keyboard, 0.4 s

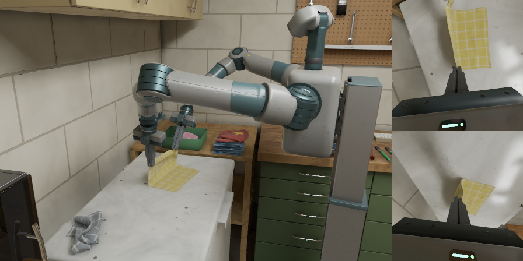R -100 560 1489, -29 86 -42, 90 9 -43, 2. L -190 559 1286, -2 97 25, 91 12 -39, 2. Base. Camera 665, 0 30 95, 100 -1 0

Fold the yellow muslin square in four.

R> d30 f9 s15 i2 e1 j5 x2 L> d27 f8 s11 i3 q1 j6 x2
